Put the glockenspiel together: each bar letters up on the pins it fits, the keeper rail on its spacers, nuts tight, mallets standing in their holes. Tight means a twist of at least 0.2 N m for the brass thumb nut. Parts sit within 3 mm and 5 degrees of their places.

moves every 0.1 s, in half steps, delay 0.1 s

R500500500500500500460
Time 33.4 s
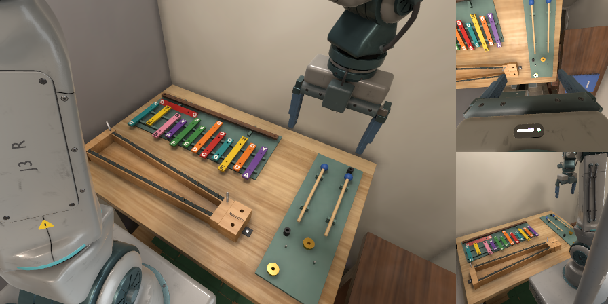C547 R543577334501600501585500447110e466498296

R493502505500500500460
R484508515500500500460
R466516529500500500460
R449524545500500500460
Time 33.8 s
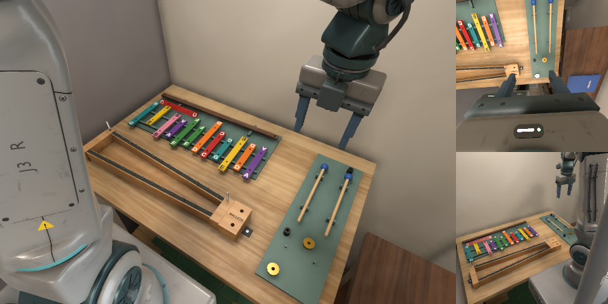C547 R540578336501600501585500447056e465498296

R432530560500500500488
R420536571
R412540577500498500500
R411542578
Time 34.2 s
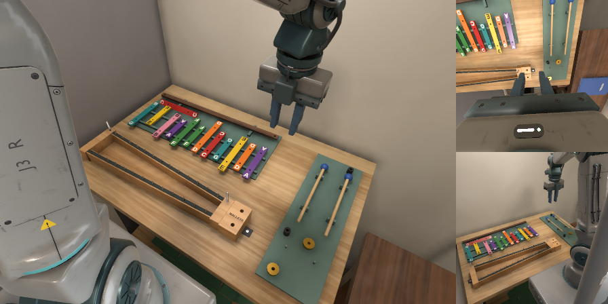C547 R525585350501600500585500447029e462497295

R411542578
R412542577
R412540577
R412540577500498500500
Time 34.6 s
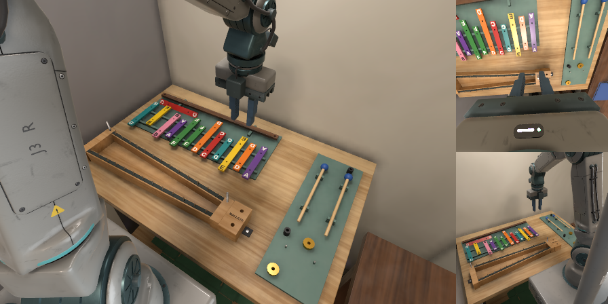C547 R506594366501600500585500447029e459498301

R411540578e470516554
R411542578e466520558
R411542578e466524558
R413542575
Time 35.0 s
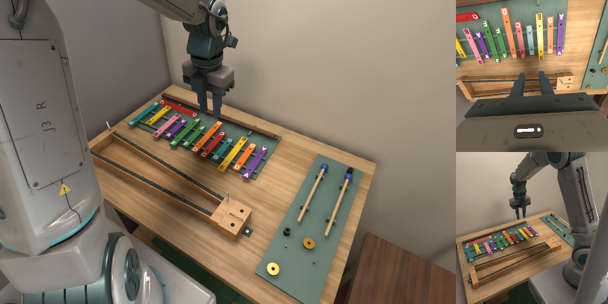C547 R486603383501600500585499448029e453502312

R412540577501498501500
R412540580
R414542578
R412542577
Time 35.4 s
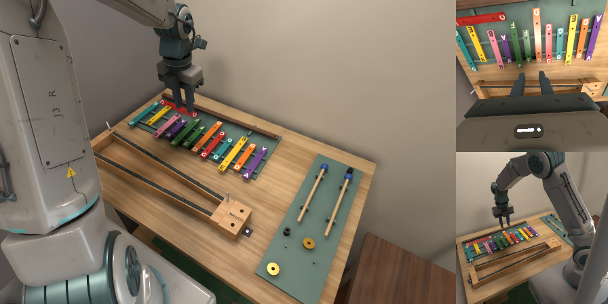C547 R467612400500600500586500449029e446508325

R412540577
R412540580500498500500e454556561
R414542578
R412542577
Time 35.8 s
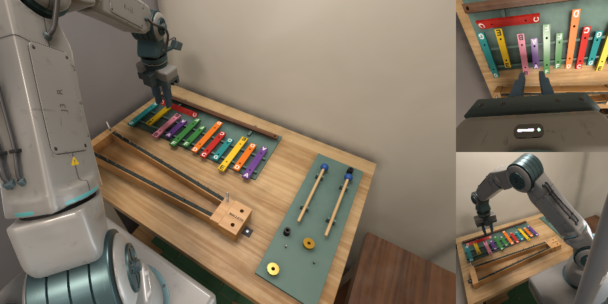C547 R448621416501600499586499449029e437519338

R415542577
R418544577
R431550562
R453558541
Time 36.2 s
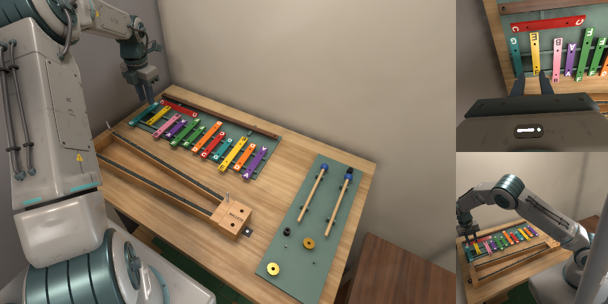C547 R429630432501600499586499450029e429535351

R476552521
R492540509
R501524501
R503510500
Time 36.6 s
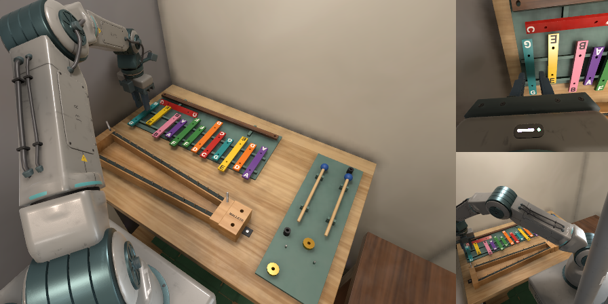C547 R424640436500600500586499450029e426545357

hold
hold
R496510499
R493520499500498500500
R493530499
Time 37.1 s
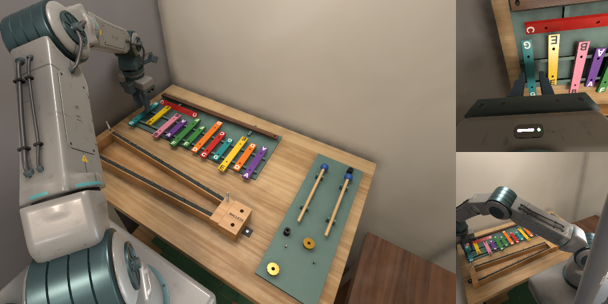C547 R424642436500600500586500450029e426546357

R497532500
R500526500
R501516499
R501508499
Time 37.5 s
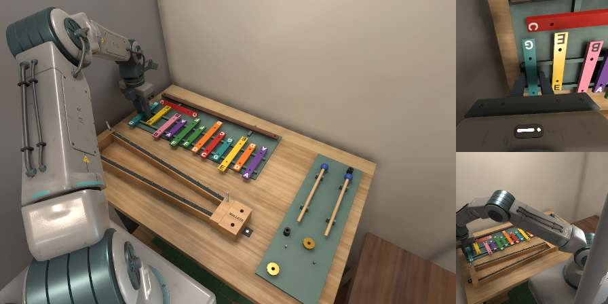C547 R423648436500600500587500450029e426549359

R500504500501500501484
R501502501
R503500500500500500500
hold
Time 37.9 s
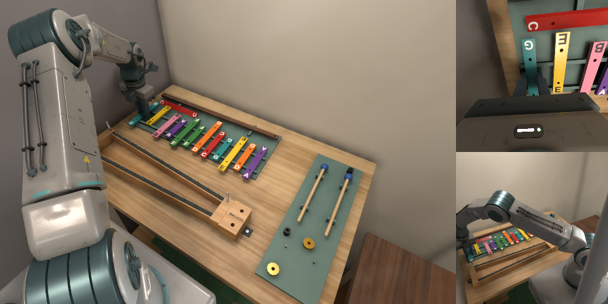C547 R423649436500600500587500450020e426549359

R500498500
R500488500
R500470500
R501444496
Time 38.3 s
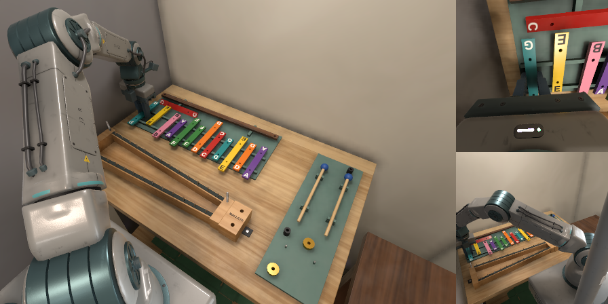C547 R424648436500600500587500450020e426549359

R502428483e496454472
R506440446
R512464406
R516482383500502500500
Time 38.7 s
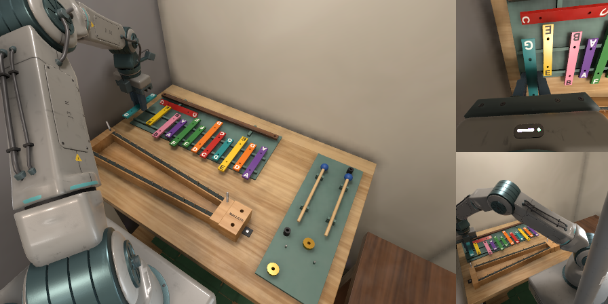C547 R425636429500600501587500450020e425539352

R518492379499504499500
R516498377
R516500377497502500500
R518498379497504500500
